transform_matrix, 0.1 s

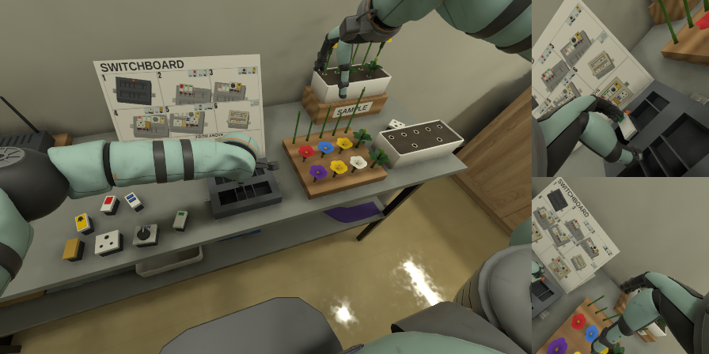R 487 -278 326, 0 0 -100, 100 0 0, 81, tips 13 -10 103, 18 89 104, 3 90 105. L 508 -82 67, 0 0 -100, -100 -1 0, 58, tips 13 -4 104, 18 -75 106, 4 -75 105. Base. Camera 138 -27 552, 56 -21 -80, -30 -95 4
right matrix: 0.000 1.000 -0.003 0.487 1.000 0.000 0.002 -0.278 0.002 -0.003 -1.000 0.326; gripper: 0.081; thumb: 0.013 -0.010 0.103; index: 0.018 0.089 0.104; middle: 0.003 0.090 0.105
left matrix: 0.005 -1.000 -0.001 0.508 -1.000 -0.005 -0.003 -0.082 0.003 0.001 -1.000 0.067; gripper: 0.058; thumb: 0.013 -0.004 0.104; index: 0.018 -0.075 0.106; middle: 0.004 -0.075 0.105
base: 0.000 0.000 0.000

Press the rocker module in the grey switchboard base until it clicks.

right matrix: 0.000 1.000 -0.002 0.487 1.000 0.000 0.002 -0.278 0.002 -0.002 -1.000 0.326
left matrix: -0.004 -1.000 -0.001 0.493 -1.000 0.004 -0.001 -0.082 0.001 0.001 -1.000 0.064; thumb: 0.013 -0.003 0.104; index: 0.017 -0.075 0.106; middle: 0.003 -0.075 0.105
